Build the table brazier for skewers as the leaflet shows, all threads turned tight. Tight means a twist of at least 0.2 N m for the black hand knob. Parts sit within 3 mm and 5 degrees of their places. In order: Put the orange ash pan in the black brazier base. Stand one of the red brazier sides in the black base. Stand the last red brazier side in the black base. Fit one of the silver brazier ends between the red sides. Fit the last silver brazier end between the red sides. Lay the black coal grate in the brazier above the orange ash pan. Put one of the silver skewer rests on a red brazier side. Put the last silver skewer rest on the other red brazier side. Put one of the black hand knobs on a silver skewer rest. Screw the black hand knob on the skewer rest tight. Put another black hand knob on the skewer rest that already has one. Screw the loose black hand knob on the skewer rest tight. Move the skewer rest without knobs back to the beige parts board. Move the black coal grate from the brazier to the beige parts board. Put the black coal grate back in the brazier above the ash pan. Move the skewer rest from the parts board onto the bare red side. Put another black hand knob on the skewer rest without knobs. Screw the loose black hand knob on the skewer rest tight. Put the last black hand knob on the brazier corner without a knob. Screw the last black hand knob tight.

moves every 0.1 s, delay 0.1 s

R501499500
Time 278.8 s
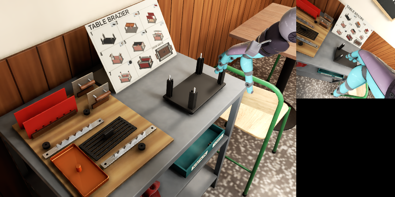C540 R560621406500600500443500582096t515488623i521606624m504606625r487607622l472604602e638522340

R501502500
R501509500e500509500
R501519500e500518500
R501528500e499526501
R501533500e498529501
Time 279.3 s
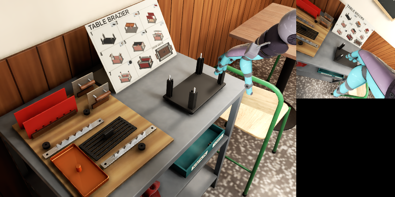C540 R560624406500600500443500582096t515488623i521606624m504606625r487607622l472604602e638526340

R501533500e498530501
R501528499e501530499
R502519500e504526497
hold
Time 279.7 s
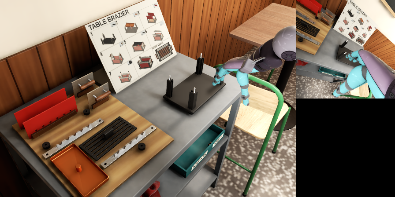C540 R560634406500600500443500582096t515488623i521606624m504606625r487607622l472604602e638535340

hold
R501501500
hold
hold
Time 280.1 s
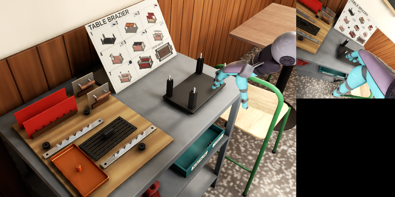C540 R560636406500600500443500582096t515488623i521606624m504606625r487607622l472604602e639537340

hold
hold
B503502501
B511507505
B523514510
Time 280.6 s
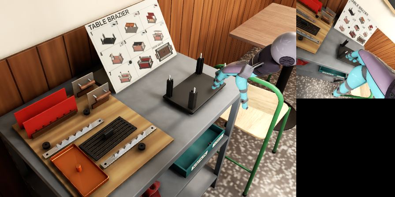C540 R560636406500600500443500582096t515488623i521606624m504606625r487607622l472604602e637537340

B534521516
B543528520
B550532523
B554535524
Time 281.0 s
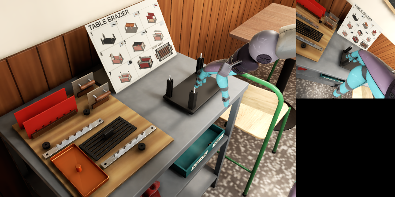C540 R540636408500600500439500579096t515488623i521606624m504606625r487607622l472604602e618537347

B555536525
B554536525
B552534524
B546530522
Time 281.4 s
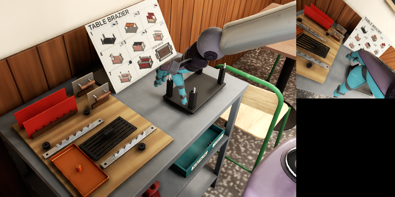C540 R508636410500600500433500575096t515488623i521606624m504606625r487607622l472604602e591537355

B539525518
B529518514
B518511509
hold
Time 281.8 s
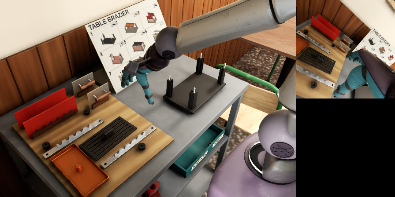C540 R487636410500600500430500571096t515488623i521606624m504606625r487607622l472604602e576537358

hold
hold
hold
hold
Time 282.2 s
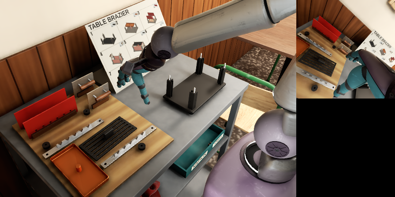C540 R488636410500600500430500571096t515488623i521606624m504606625r487607622l472604602e576537358

hold
hold
R500500499500499500500t500501500i500499500m500499500r500499500l500499500
R493502494500496500500t500512501i500488501m500488500r500488500l500491505
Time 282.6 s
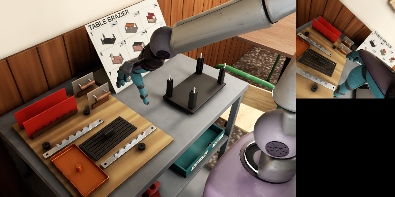C540 R487636410500600500429500571096t515488623i521606624m504606625r487607622l472604602e575537358

R484505487500491500500t500511501i500487501l500492504
R473508478500485500500t500515501i500487501m500488500r500489500
R464511471500480500500t500513500i500488500m500488500r500488500l501490504
R459513466500477500500t500513500i500489500m500488500r500488500l500487502
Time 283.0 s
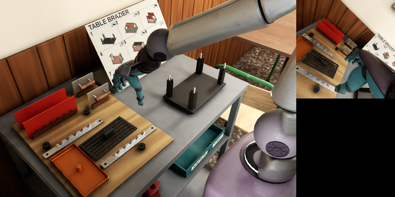C540 R482638406501600500423500564075t515502624i521591626m504593625r488594622l472594608e571537360

R456514464500475501500t500512500i500490500m500488500r500488500l500487501
R455515463500475501500t500511500i500489500m500488500r500488500l500490500
R455517464500475501500t500504500i500498500m500499500r500494500l500498499
R455521463499475501500t501515498i500492499m500497499r500494500l500497500
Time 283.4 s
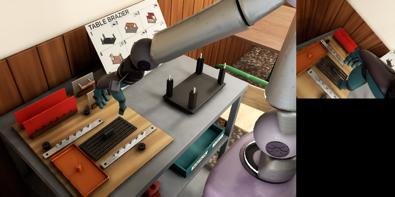C540 R468642395501600500409500542045t515517624i521577626m504578625r488578622l473579609e562539365

R455525464499475501500t500502500i500497500m500496500
R456532464499475501500t501509498i500492499m500494499r500498500
R458538465500476501500t499496500i500501500m500497500
R463546469500479501500i500501500
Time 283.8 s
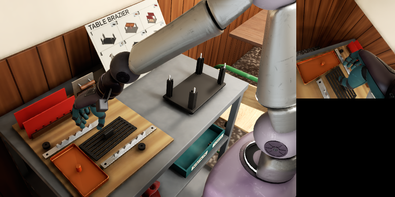C540 R454650383501600500401501516033t516525623i521571625m504574625r488574622l473577609e548544374

R470551475500483501500t499495501
R481549483500488501500
R490541490
R496527495
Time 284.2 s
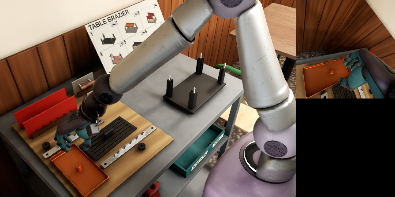C540 R445665376500600500400500498039t515520624i521573625m504574625r488574622l473577609e534552380

hold
hold
hold
hold
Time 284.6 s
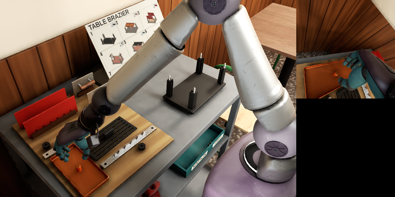C540 R444670375500600500400500497039t515520624i521573625m504574625r488574622l473577609e532554381

hold
hold
hold
R503498500
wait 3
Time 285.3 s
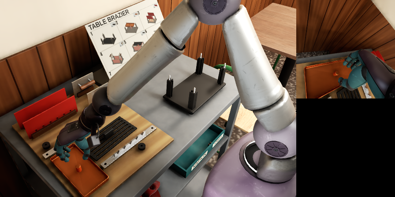C540 R445670375500600500400500497039t515520624i521573625m504574625r488574622l473577609e532553381

hold
R502500498499500500500
R502501496
R503501496
R502500497
hold
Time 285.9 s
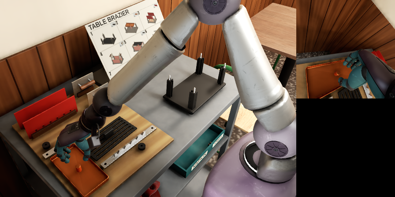C540 R445671374500600499400500497039t515520624i521573625m504574625r488574622l473577609e532553381

hold
hold
R501506500t500505500i500495500m500496500r500495500l500496500
R501512499501500500500
R501520499i500495500m500496500r500495500l500496500
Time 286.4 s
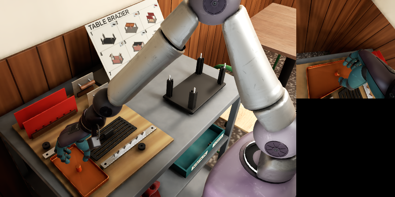C540 R445672374500600500400500497032t515523624i521570625m504571625r488571622l472574609e531554380

R501522499t500504500i500495500m500496500r500494500l500495500
R502522500i500495500m500496500r500495500l500495500
R502519500t500503500i500495500m500496500r500494500l500495500
R502513501t500504500i500495500m500496500r500494500l500495500
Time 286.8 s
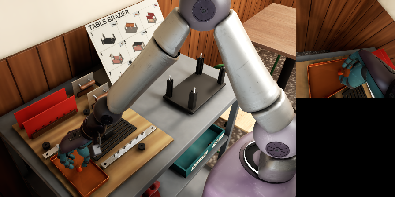C540 R445678374500600500400500497025t515526624i521565625m504567625r488565622l472569609e527556380

Rt500504500i500495500m500496500r500494500l500495500
Rt500504500i500495500m500496500r500494500l500494500
Rt500504500i500495500m500496500r500494500l500494500
Rt500504500i500500499m500496500r500494500l500494500
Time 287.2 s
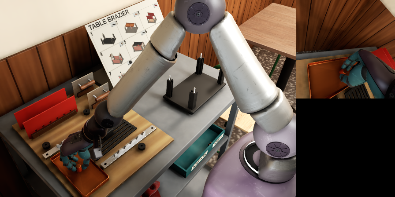C540 R445681374500600500400500497014t515531624i521559626m504562625r488557622l472561609e525558380

Rt500499500m500496500r500494500l500494500
Rt500499500i500501500m500496500l500494500
Ri500501500m500496500
Ri500501500m500495500
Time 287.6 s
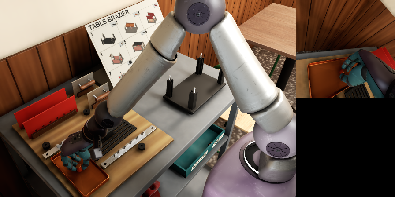C540 R445681374500600500400500497013t515531624i521560625m504557625r488551622l472554610e525558380

Rm500495500
Rm500498500
Rt501508498i500497499m500500499r500502500l501502500
Rt501513497i500495499m500499499
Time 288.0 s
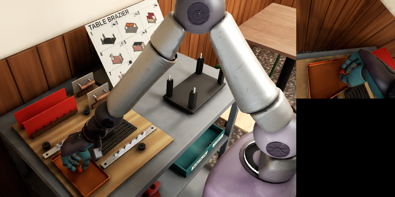C540 R445681374500600500400500497012t515530625i521561625m504554626r488551622l472553609e525558380

Rm500499499
Rt500511497i499494498m500496498
Rt500512496i499492497
Rt501513496i499491497m501495498
Rt501514495i500490497r500499500l500499500
hold
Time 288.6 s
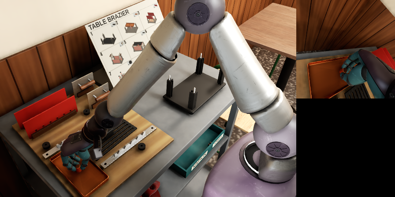C540 R445681374500600500400500497007t515535624i521560625m504554625r488553622l473555609e525558380

Rt501515495m500495498
hold
Ri499490497
Rt501515495i499489496
Rt501516494i499488496r500499500l500499500
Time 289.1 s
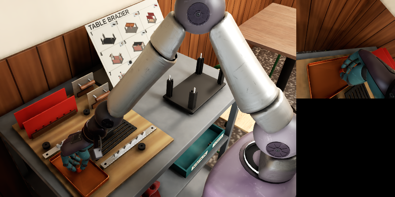C540 R445681374500600500400500497006t515535624i522560625m504553625r488552622l473554609e525558380

Rt501517494
R501497500i498487496
R501488499t501518494m500495498
R501475500
R502457500t502519493i499486495
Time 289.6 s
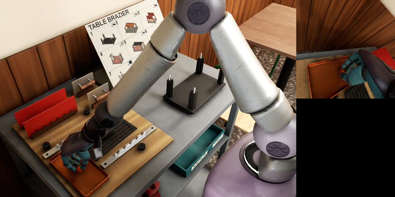C540 R445680374500600500400500497006t515536624i521560626m504553625r488551622l473553609e527557380

R504442502500501500500
R509433507500503500500t502520492i499485494
R517431514500506500500
R528439524500511500500i499484494
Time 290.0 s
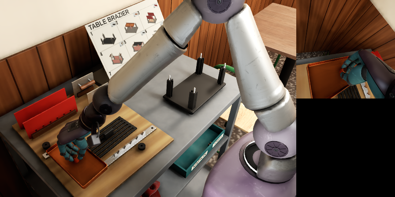C540 R446666374500600500400500498005t515536624i521560626m503553625r488551622l473553609e535551379

R539450534500516500500
R548466542500520500500
R553479547500522500500
R556490550500523499500
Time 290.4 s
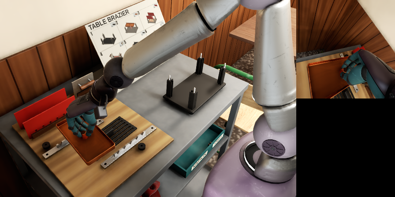C540 R457648385500600500401500515005t515536624i520560626m503553625r488551622l473553609e555541373

R557495551500524499500
R558498552500524500500
R558498552500524500500
R558498552500524500500
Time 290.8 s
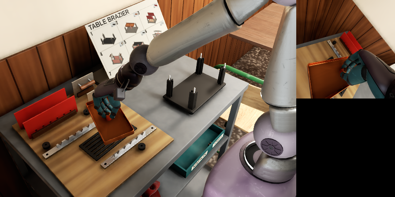C540 R471647399500600500407500536005t515536624i520560626m503553625r488551622l473553609e563539369

R558498552500524500500t501519493
R559499552500524500500
R558499552500524500500
R558499552500524500500
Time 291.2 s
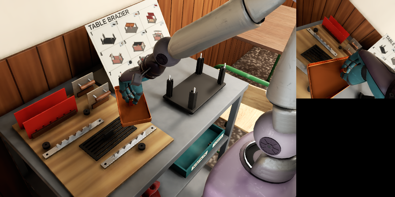C540 R488647415500600500419500558005t515536624i520560626m503553625r488551622l473553609e569538365

R558499552501525499500
R558499552501525499500
R558498551501524499500
R558498552500524500500
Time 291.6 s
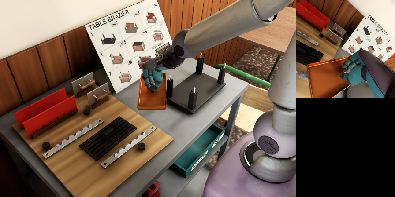C540 R505647431500600500437500577005t515536624i520560626m503553625r488551622l473553609e571538363

R559498552500524500500
R558498552500524500500
R558499552501524500500
R558499552501524500500
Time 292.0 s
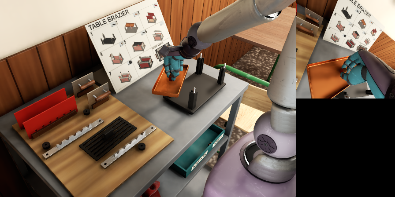C540 R522647447500600500458500591005t515536624i520560626m503553625r488551622l473553609e571538366

R557499551501524500500
R551499545500521500500t502519493i500483493m501496498
R544499538500518499500
R534499529500512499500
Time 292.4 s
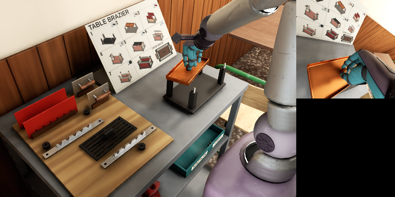C540 R539647463500600500482500598005t515536624i521560626m503553625r488551622l473553609e568539372

R526501521
R516507513501503500500
R510514507
R505519503
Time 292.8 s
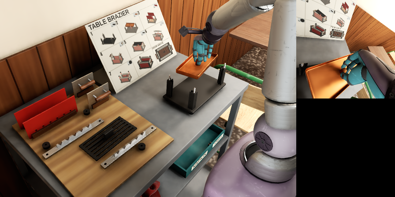C540 R548648472500600500492500600005t514536624i522559625m504553625r488551622l473553609e566540378

R502520501
R501515500
hold
hold
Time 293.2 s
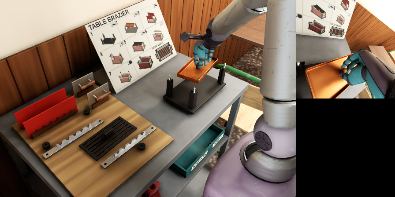C540 R549654473500600500493500600005t514536624i522559625m504553625r488551622l473553609e564542381

hold
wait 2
Rt504519493
hold
R500499498
